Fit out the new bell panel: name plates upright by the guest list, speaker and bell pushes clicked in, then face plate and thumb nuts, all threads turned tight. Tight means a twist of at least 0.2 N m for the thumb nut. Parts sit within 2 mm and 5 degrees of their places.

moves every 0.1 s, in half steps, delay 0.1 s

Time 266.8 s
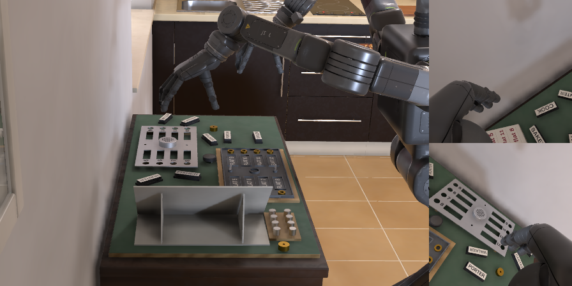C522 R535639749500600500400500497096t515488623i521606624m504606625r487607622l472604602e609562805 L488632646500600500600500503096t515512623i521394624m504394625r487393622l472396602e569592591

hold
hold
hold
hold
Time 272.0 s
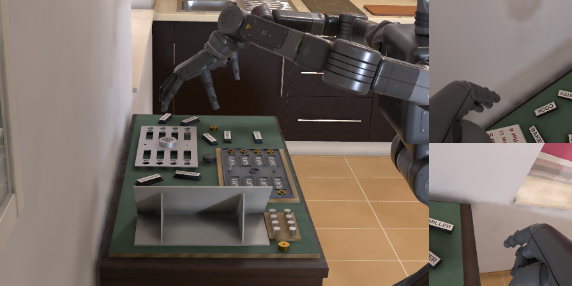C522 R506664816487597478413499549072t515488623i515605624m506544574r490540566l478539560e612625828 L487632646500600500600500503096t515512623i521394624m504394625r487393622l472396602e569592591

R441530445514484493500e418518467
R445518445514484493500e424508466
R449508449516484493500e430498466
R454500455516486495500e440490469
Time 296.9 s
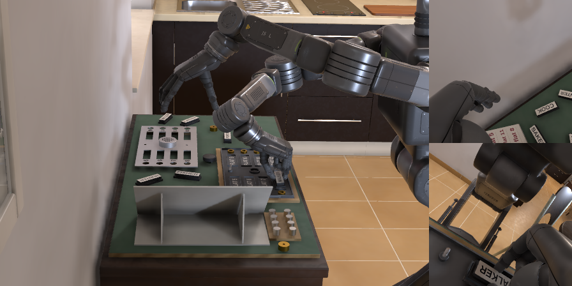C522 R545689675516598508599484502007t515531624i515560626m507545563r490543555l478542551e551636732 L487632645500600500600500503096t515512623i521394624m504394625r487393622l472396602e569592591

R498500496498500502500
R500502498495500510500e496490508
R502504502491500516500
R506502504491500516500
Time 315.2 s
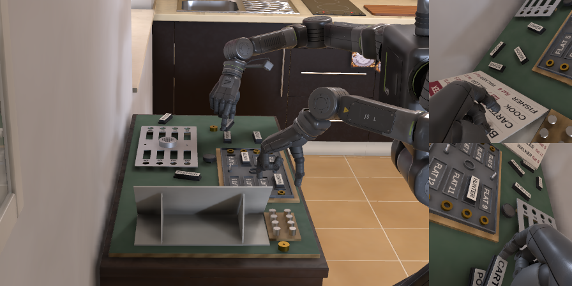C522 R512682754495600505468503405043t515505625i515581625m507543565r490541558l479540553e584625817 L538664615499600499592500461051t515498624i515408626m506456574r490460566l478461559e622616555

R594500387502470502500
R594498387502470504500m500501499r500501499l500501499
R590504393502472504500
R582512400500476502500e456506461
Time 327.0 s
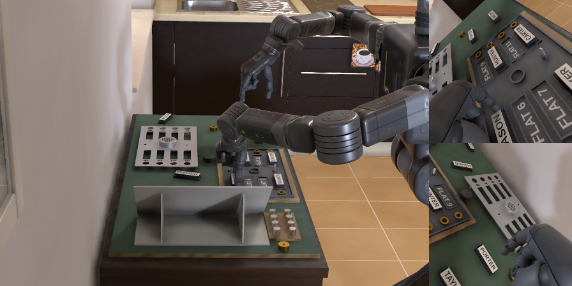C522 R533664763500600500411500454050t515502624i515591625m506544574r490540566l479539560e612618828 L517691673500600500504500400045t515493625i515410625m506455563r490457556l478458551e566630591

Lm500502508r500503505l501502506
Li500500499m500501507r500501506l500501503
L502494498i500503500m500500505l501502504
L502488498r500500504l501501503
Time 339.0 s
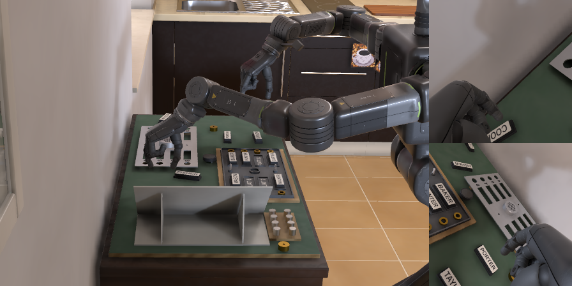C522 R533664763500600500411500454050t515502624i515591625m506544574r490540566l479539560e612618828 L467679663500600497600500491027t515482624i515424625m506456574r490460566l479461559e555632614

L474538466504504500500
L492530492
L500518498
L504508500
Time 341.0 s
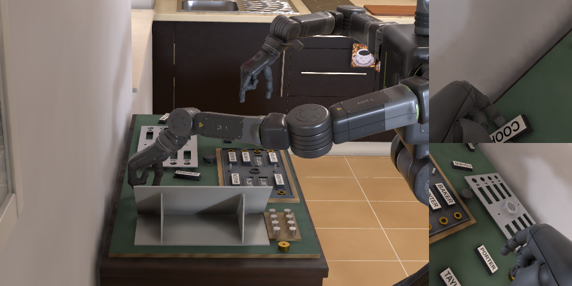C522 R533664763500600500411500454050t515502624i515591625m506544574r490540566l479539560e612618828 L460693655500600500599500488009t515470624i515435625m506456574r490460566l479461559e555637618

Lt500496500i501505500
L502496498500502500500t500498499i500503499
L504482498500510500500t500494498i501507498m500500498r500500498l500500499
L508468500500522500500t501490496i502510496m500500497r500500497l500500497
L530450506500550502500t501489497m500500497
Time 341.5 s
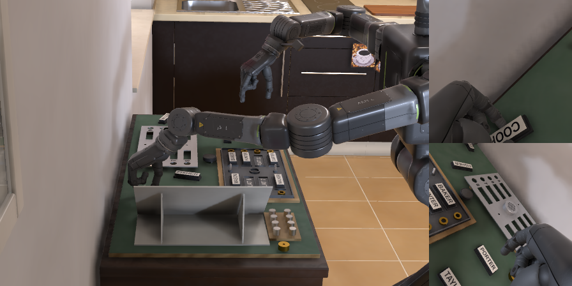C522 R533664763500600500411500454050t515502624i515591625m506544574r490540566l479539560e612618828 L460692655500600500599500485007t515468624i515438625m506456574r490460566l479461559e555637618

L555446511500578504500t501489497i501510497m500500497r500500497
L579456516502596504500m500500497r500500497l501499498
L593472523502602504500m500500497l501499498
L601488526502604502500m500500497r500500497l501499498e520514463
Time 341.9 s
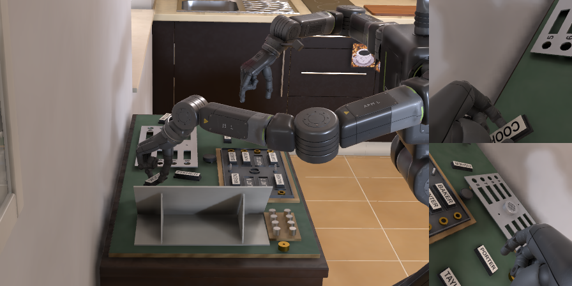C522 R533664763500600500411500454050t515502624i515591625m506544574r490540566l479539560e612618828 L468683657498600500582502443005t515467624i515438625m506456570r490460562l479460556e558636608

L603494528502606502500m500500497l500500498e513512479
L605498526504606502500m500500497r500499497l500500498e508514492
L603498526504606502500e502514506
L603498526504606500500m500500497r500499498l500499498e495508518
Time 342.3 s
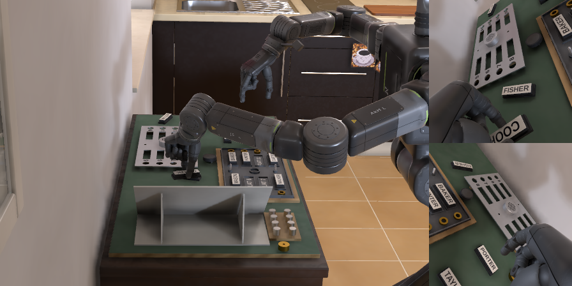C522 R533664763500600500411500454050t515502624i515591625m506544574r490540566l479539560e612618828 L488682662496600503526503404005t515467624i515438625m506456566r490460559l479460553e562639602

L603500526504606498500e489506525
L601498526504604498500e486502531
L601500526504604496500m500499499r499499499e484502537
L603500526504606496500e484502539
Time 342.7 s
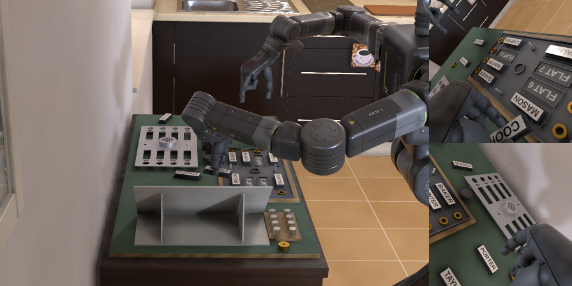C522 R533664763501600500411500454050t515502624i515591625m506544574r490540566l479539560e612618828 L508682667499600507457506410005t515467624i515438625m506456564r490459557l478459552e560641605

L603502526504604496500e482494537
L597506527502602496500r500498499e482474533
L589514525502596496500e478458533
L565522516500576496500e480460533
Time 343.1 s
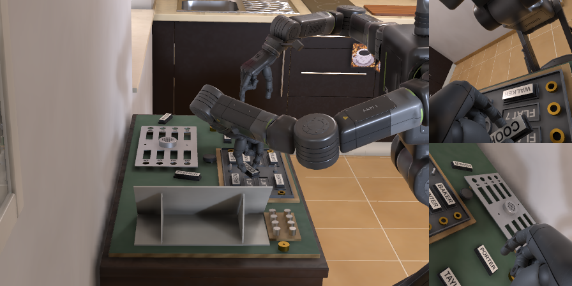C522 R533664763500600500411500454050t515502624i515591625m506544574r490540566l479539560e612618828 L527682672505600508409508459006t515467624i515438625m506455563r490458556l478459551e558639612

L538524506500550496500e486474527
L516520501500524498500e493490518
L508516498e495502510
L502506498500502500500e500502504
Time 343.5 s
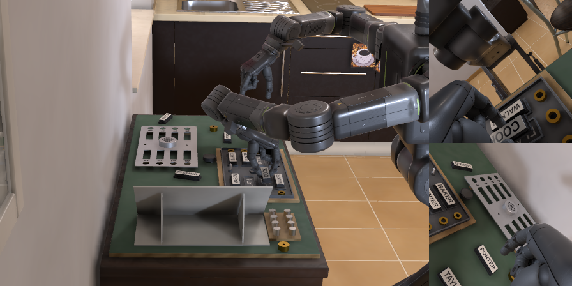C522 R533664764500600500411500454050t515502624i515591625m506544574r490540566l479539560e611618828 L536687674510599506401510496006t515467624i515438625m506455563r490457556l478459551e555633617

L502502498e500500502
hold
hold
hold
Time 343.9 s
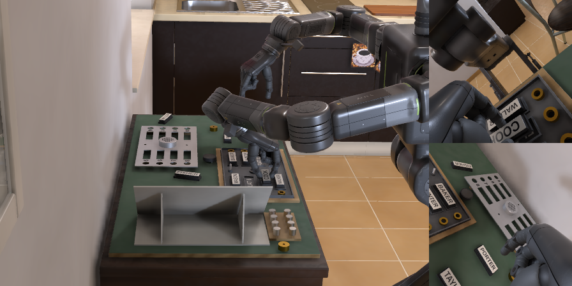C522 R533664763500600500411500454050t515502624i515591625m506544574r490540566l479539560e611618828 L536688674510599506401510497006t515467624i515438625m506455563r490457556l478459551e555634617

L500500498500498498500
L498504498502498496500
L498508498
L498508496
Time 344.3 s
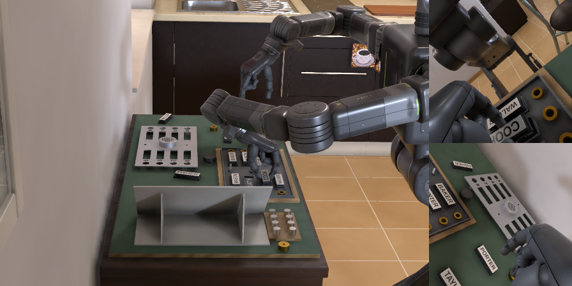C522 R533664763500600500411500454050t515502624i515591625m506544574r490540566l479539560e612618828 L536689674512599506401512496006t515467624i515438625m506455563r490457556l478459551e555634617

L498506496
L496502494
L496500492498500502500e496486502
L500502494496500508500e496476496
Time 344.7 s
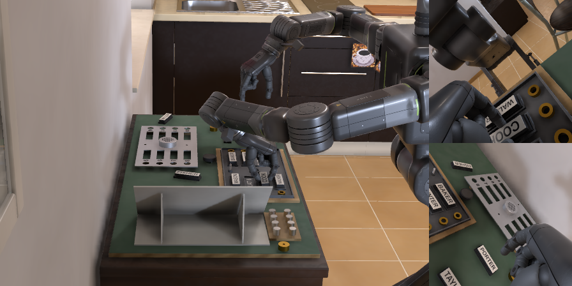C522 R533664763500600500411500454050t515502624i515591625m506544574r490540566l479539560e612618828 L535690673512599506401512496006t515467624i515438625m506455563r490457556l478459551e555635618

L504502498493500514500
L506504500491500516500
L506502502493500512500
hold
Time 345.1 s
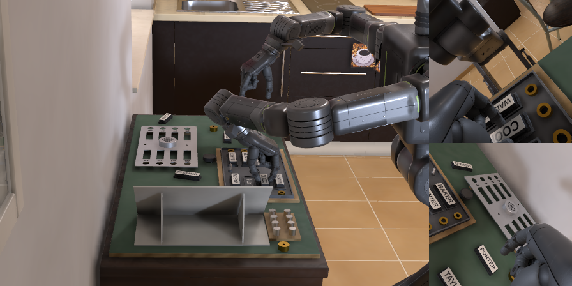C522 R533664763500600500411500454050t515502624i515591625m506544574r490540566l479539560e612618828 L535691673504600502400504496005t515466624i515437625m506455563r490457556l478459551e554631617

L504500500500500502500
hold
hold
R488498505500504500500t500501500i500499500 L502498498t501492498
R467502514500510500500t500506500i500493500 Lt501496499i501505499
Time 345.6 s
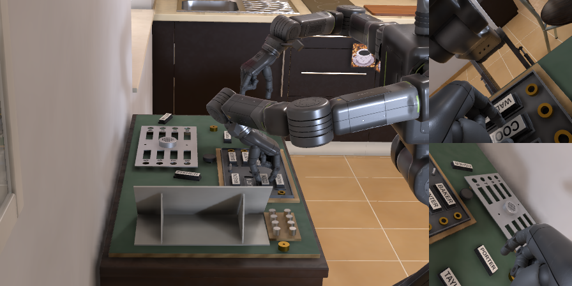C522 R533664763500600500411500454050t515502624i515591625m506544574r490540566l479539560e611618828 L535691674502600501400502496005t515467624i515437625m506455563r490457556l478459551e554631616

R434506526500518500500t500512500i500488500 Lt500500499i500499500
R410510539502526502500t500511500i500488500e451498485 Lt500501500
R391512548502532502500t500511500i500495500 Lt500501500i500498500
R381512553502536502500t500502500i500495500 Lt500502500i500498500
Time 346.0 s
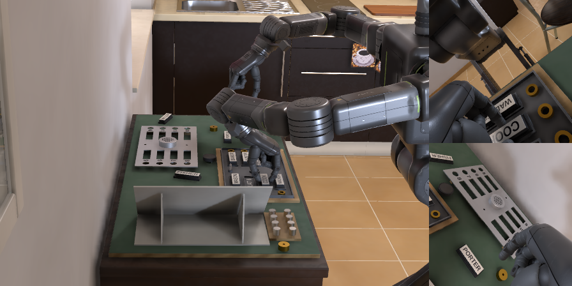C522 R522665769501600500407500464035t515512624i515580625m506544574r490540566l479539560e605618827 L536691674502600501400502496008t515468624i515436625m506455563r490457556l478459551e554631616

R379512553500536500500t500502500 L500494498t500503500i500496500
R377512553500536502500t500502500 L502486498t500503500
R377512553502536502500t500503500i500496500r500500499l500500499e422504456 L502474498500494502500t500503500i500498500m500501504r500501502l500501502
R379512553502536502500t500501500i500499500r500500499e419502447 L502464498500486502500t500503500m500502507r500502506l500501503e501480486
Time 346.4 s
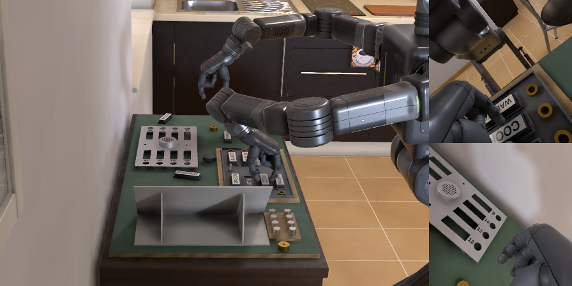C522 R498668780501600499401501487029t515516625i515576625m506544574r490540566l479539560e591619821 L535690674502600501400502496012t515471624i515433625m506455563r490457556l478459551e554631616

R379516553502536502500t500501500r500500499e415506437 L503448490500460500500m500502508r500501504e510474461
R385526552502536502500i500501500r500500501e416512427 L503436480500434500500m500500505r500503504l501501505e522470431
R401550543502536502500i500501500r500500501 L506434460500414500500m500499504r500502504e540474400
R424568532502532502500 L507440444500406500500m500500502l501501504e556476385
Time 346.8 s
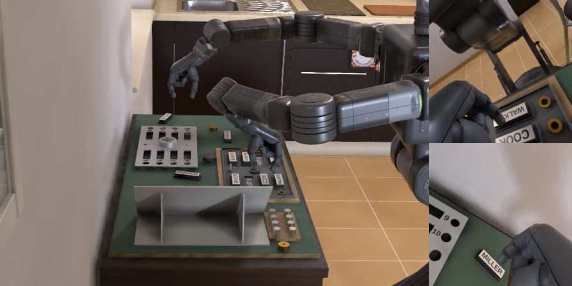C522 R474673791501600499401501511027t515518625i515575626m507544574r490540566l479539559e574620809 L535681672501600501404502472014t515474624i515432625m506457571r490459561l478460555e556626608

R457566518502524502500 L508452430500404500500m500500502e575480378
R481550509502516504500 L508464424500404500500m500500502r500500502l500500502e587482383
R498530504 L511474418500404500500l500500501e600484387
R502516500 L511482414500404500500r500499501e610486398
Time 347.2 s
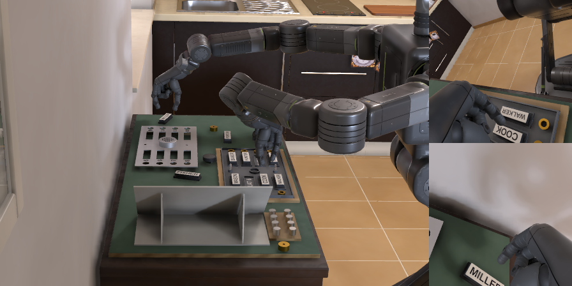C522 R463685796500600500404501528027t515518625i515575626m507544574r490540566l479539559e565625799 L536671660500600501440501420014t515474624i515432625m507457573r490461564l479461559e569621585

R502506498 L509484414500404500500r500499501e613486412
L509486416500404500500e614488426
R502500500 L509486416500404498500e614486438
L509484416500404500500
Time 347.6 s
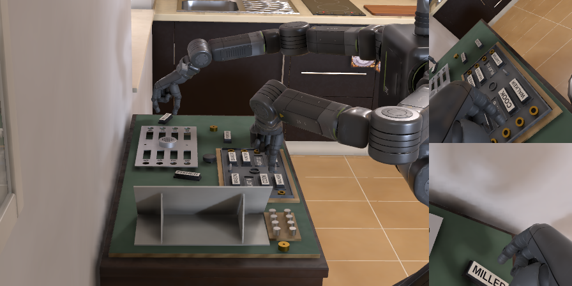C522 R464688796500600500404500529027t515518625i515575626m507544574r490540566l479539559e565627798 L537668643499600501502501400014t515474624i515432625m507457574r490460566l479461559e591619566

L509486416500406500500
L509486418500404500500
L508486422500408498500
L508486426500414498500
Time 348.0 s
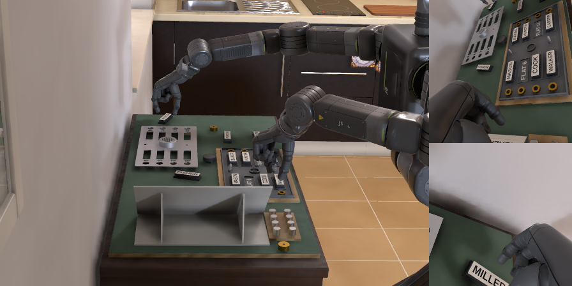C522 R463687796499600500404499529027t515518625i515575626m507544574r490540566l479539559e565627798 L538666627499600500562501422014t515474624i515432625m507457574r490460566l479461559e612617557

L505488444500434498500
L502492464500456500500
L501494484498478500500
L502498494
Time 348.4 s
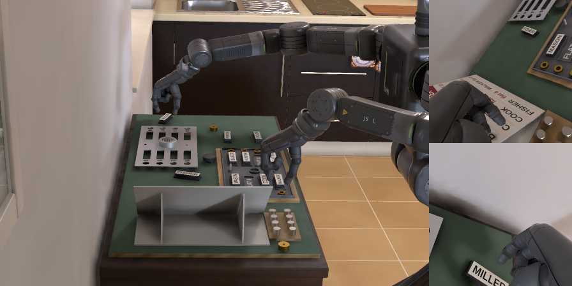C522 R463687796499600500404499529027t515518625i515575626m507544574r490540566l479539559e565627798 L539664615500600501591500459014t515474624i515432625m507457574r490460566l479461559e622617555

hold
hold
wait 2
R502496502 L504498502
hold
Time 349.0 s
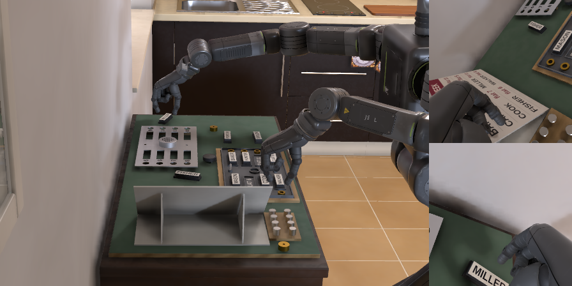C522 R463687796499600500404499529027t515518625i515575626m507544574r490540566l479539559e565627798 L539664614500600500592500462014t515474624i515432625m507457574r490460566l479461559e622617555

hold
hold
R500514500500502498500t500503500i500497500
R500528500t500505500i500495500
R500530498t500505500i500495500
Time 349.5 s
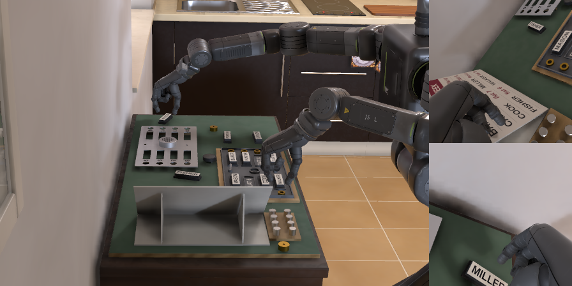C522 R463688796500600500404500530026t515518625i515575626m507544574r490540566l479539559e564627798 L539664614500600500592500462014t515474624i515432625m507457574r490460566l479461559e622617555

R500516500t500505500i500495500
R500506500t500505500i500494500
Rt500505500i500494500
R502498500t500505500i500494500
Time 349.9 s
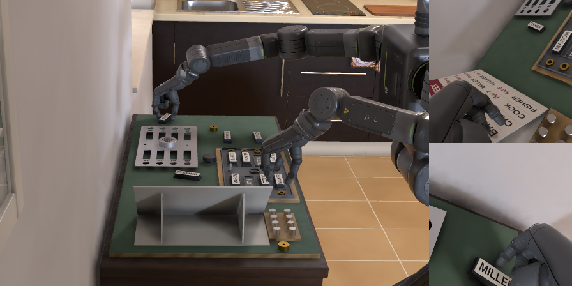C522 R463693796501600500405500530017t515524625i515568626m507544574r490540566l479539559e563629796 L539664614500600500592500462014t515474624i515432625m507457574r490460566l479461559e622617555

Rt500505500i500494500
Rt500505500i500494500
Rt500505500i500499500
Rt500503499i501496499
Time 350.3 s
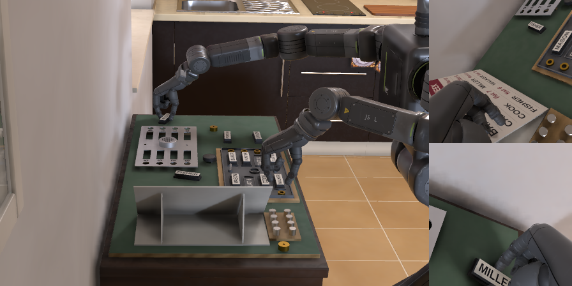C522 R463693796500600500405500530009t515530625i515562626m507544574r490540566l479539559e563629796 L539664614500600500592500462014t515474624i515432625m507457574r490460566l479461559e622617555

R502496502t500507498i501492497m500500499r500500498l500501499
R504482500i502491497m500500497r500500497l500501498
R508462492500498500500t500508498i501490498l501500497
R530444468502494502500t501509498i501491498m500500497r500500497l501500498
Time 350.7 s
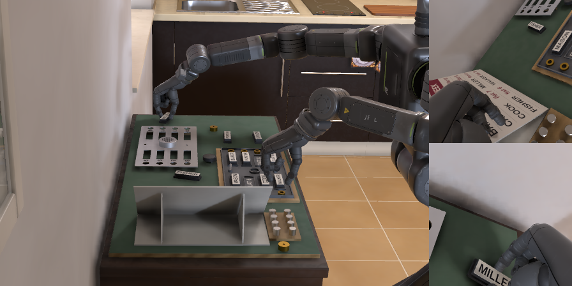C522 R463691796500600500405500530007t515531625i516561625m507544572r490540564l479540558e564629796 L539664614500600500592500462014t515474624i515432625m507457574r490460566l479461559e622617555

R557442439502490502500t501511497i501490497m500500497r500500497l501500498
R581458414502488504500t502513496i502488496m500500497r500500497l500500498
R592478399502488502500e540482544
R596494393502488502500t502513496i502487496m500500497r500500497l500500498e530488532
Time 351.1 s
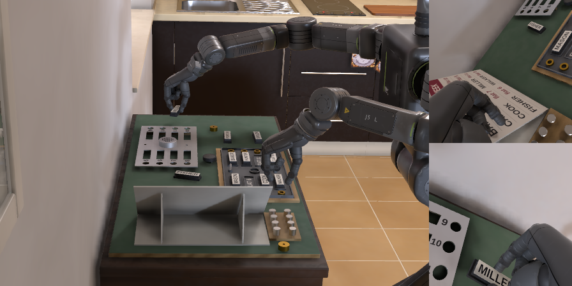C522 R474682783498600502403498524006t515531624i516560626m507544569r490540561l479539555e571624805 L539664614500600500592500462014t515474624i515432625m507457574r490460566l479461559e622617555

R596498391502488502500
R596500391502488502500m500500497r500501497l501501498
R596500391502488502500
R596500391500488502500m500500497l500501498
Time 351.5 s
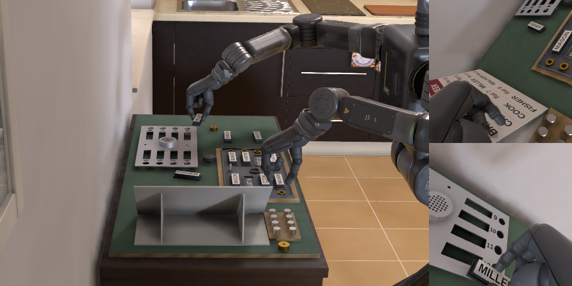C522 R490681764496600504402495517006t515531624i515560626m507544566r490540559l479540553e576623810 L539664614500600500592500462014t515474624i515432625m507457574r490460566l479461559e622617555

R596500391500488502500e485504485
R596498393502488502500m500501498r499501499e475502477
R596498393502488502500e466506466 L500498502
R596500393502488502500l500501499e459512454
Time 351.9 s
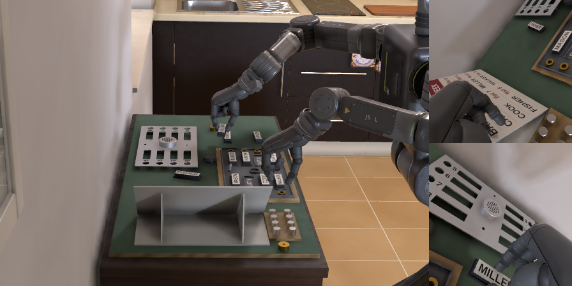C522 R511681740493600504401492508007t515531624i515560626m507545563r490541557l479541551e574624808 L539664614500600500592500462014t515474624i515432625m507457574r490460566l479461559e622617555

R594502395502488502500r500501499e451516441
R590506399502488502500e448520431
R585514407502490502500e450528427
R560522433500492500500e465526440
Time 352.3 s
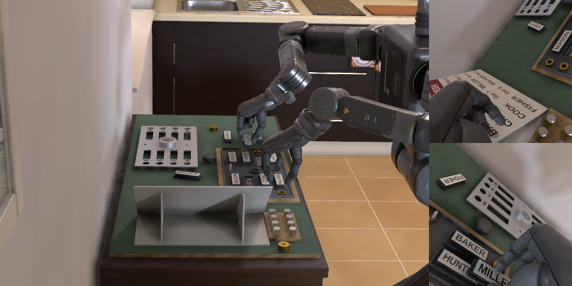C522 R526682721490599505400490501007t515531624i515560626m507545563r490542556l478542551e564627798 L539664614500600500592500462014t515474624i515432625m507457574r490460566l479461559e622617555

R536526462500494500500
R515524487
R504516498
R500508502
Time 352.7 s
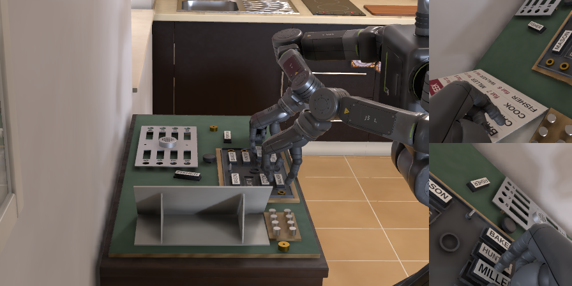C522 R535687711490599505401490496007t515531624i515560626m507545563r490542556l478542550e559632789 L539664614500600500592500462014t515474624i515432625m507457574r490460566l479461559e622617555

hold
hold
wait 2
R500500504
hold
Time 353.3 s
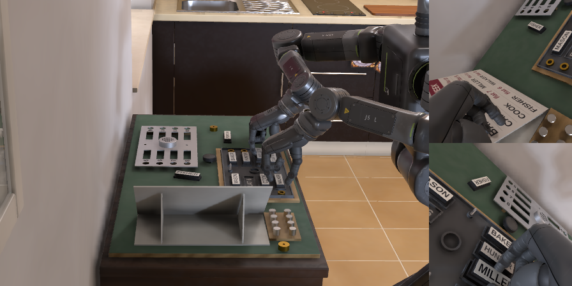C522 R534688711490599505401490496007t515531624i515560626m507545563r490542556l478542550e559632789 L539664614500600500592500462014t515474624i515432625m507457574r490460566l479461559e622617555

R500500504
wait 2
R500500502500500502500
R502504502500502508500
R502508502500502508500
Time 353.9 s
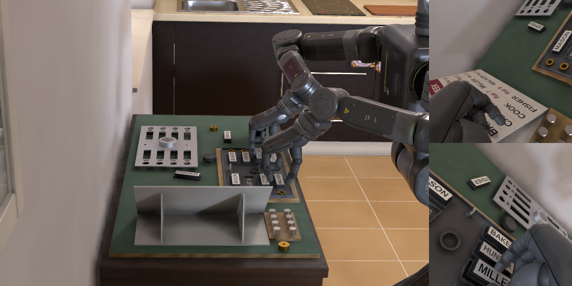C522 R534688712489599505401489496007t515531624i515560626m507545563r490542556l478542550e560632789 L539664614500600500592500462014t515474624i515432625m507457574r490460566l479461559e622617555

R504508500
R504504500500500502500
R506502496
R506502496498500498500
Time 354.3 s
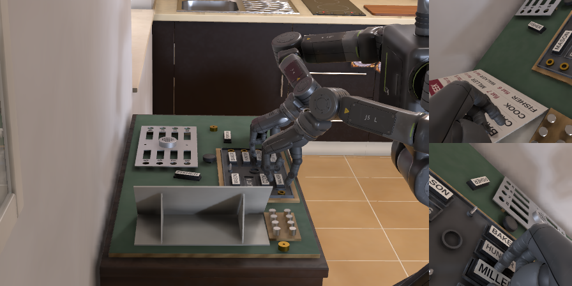C522 R535690711486599505401486497007t515531624i515560626m507545563r490542556l478542550e559634788 L539664614500600500592500462014t515474624i515432625m507457574r490460566l479461559e622617555

R502504498495500490500
R498504504493500484500
R496504506493500484500
R496502506495500488500
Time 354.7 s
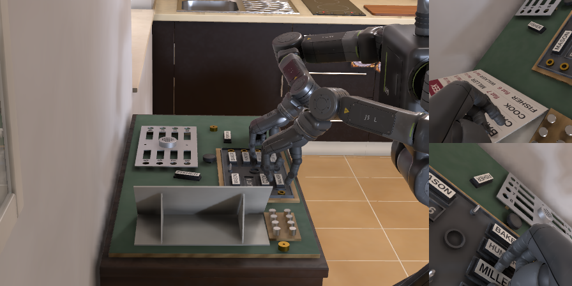C522 R535690711493600502400493498006t515532624i515561626m507545563r490542556l478542550e560634789 L539664614500600500592500462014t515474624i515432625m507457574r490460566l479461559e622617555

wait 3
Rt501506499i501493498
Rt500501500i500501500
R502498502t500499500
Rt500499500i500502500
R500500502t500498500i500502500
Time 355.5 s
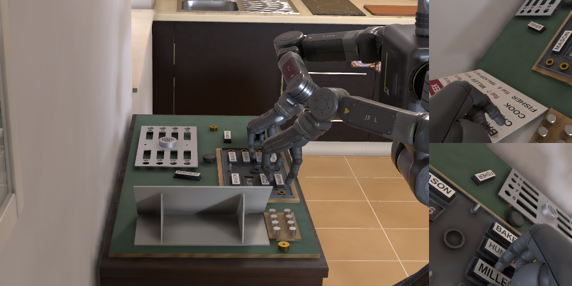C522 R535691711496600500400496498009t515530625i515562626m507545563r490542556l478542550e561634791 L539664614500600500592500462014t515474624i515432625m507457574r490460566l479461559e622617555

Rt500497500i499502500
Rt500496500i499503500
hold
Rt500497500
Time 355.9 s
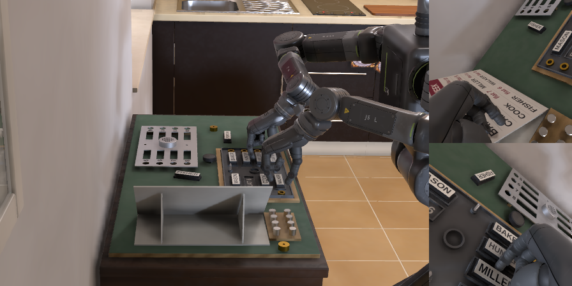C522 R534691711496600500400496498012t515528624i515565626m507545563r490542556l478542550e561634791 L539664614500600500592500462014t515474624i515432625m507457574r490460566l479461559e622617555

Rt500497500
R502494502t500496500
R502488502
R502480502
R502472502e496480500
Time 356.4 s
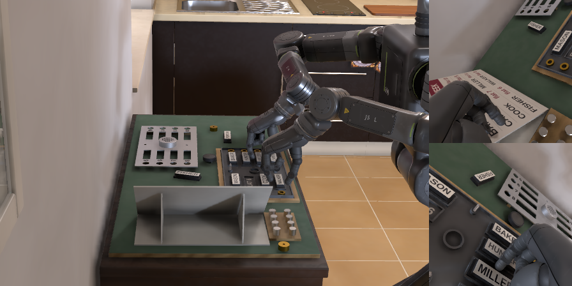C522 R534690711496600500400496498015t515526624i515566626m507545563r490542556l478542550e561634791 L539664614500600500592500462014t515474624i515432625m507457574r490460566l479461559e622617555

R500474502t500501500
Rt500503500i500501499m500500502r500499502l500499501
R500496502t500504500i500500499m500498506r500498506l500498505
Rm500499504l500498504
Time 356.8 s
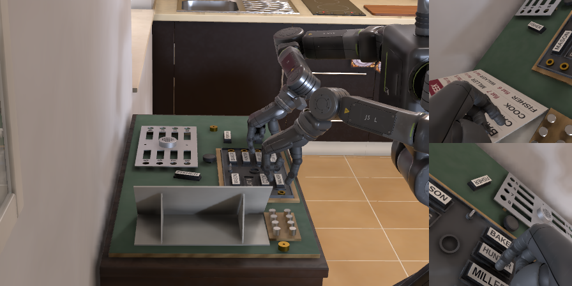C522 R534686711496600500400496498016t515525624i515566626m507545563r490542556l478541551e560631791 L539664614500600500592500462014t515474624i515432625m507457574r490460566l479461559e622617555

Rm499499507l500500505
R500494502t500496500i500504500r500500502l501499504
R498480500t500490500i500509500m500500505r500500502l501499504
R488466495500502500500t500485500i500514500m500500502r500500502
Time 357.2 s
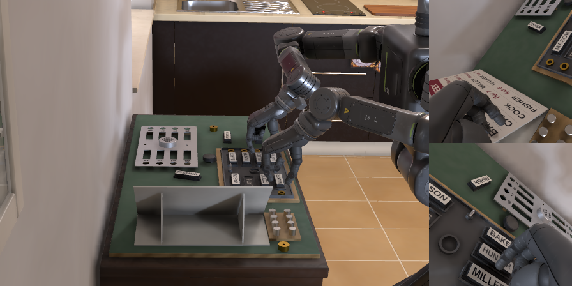C522 R534686711496600500400496498012t515528624i515566625m506543569r490540562l478540556e560631791 L539664614500600500592500462014t515474624i515432625m507457574r490460566l479461559e622617555

R453462475500508500500t500483500i500517500m500500502r500500502l500500502
R416466453500514498500t500482500i500518500m500500502r500500502
R390478434500516498500t500482500i500518500r500500502e459484416
R380490429500518498500t500486500i500513500e461488406
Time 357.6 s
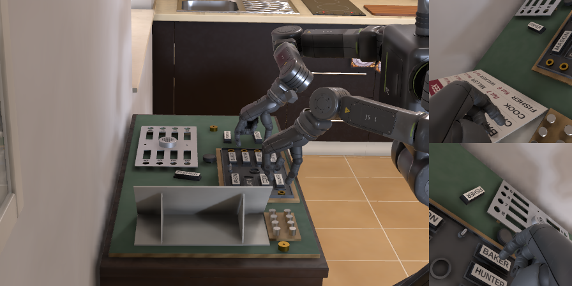C522 R526679707497600501400497503041t515509624i515586625m506543574r490540565l478539559e557628785 L539664614500600500592500462014t515474624i515432625m507457574r490460566l479461559e622617555

R376498429498518498500t500491500e466492396
R376500431498518500500 L502498502
R382512433498516500500
R395528440498516500500
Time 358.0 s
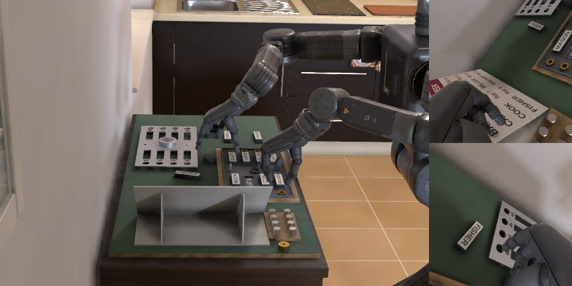C522 R501678693499600501401499515062t515494624i515599625m506543574r490540566l478539560e549626766 L539664614500600500592500462014t515474624i515432625m507457574r490460566l479461559e622617555

R430540460500512500500
R463540480500508502500
R488530497
R498518504
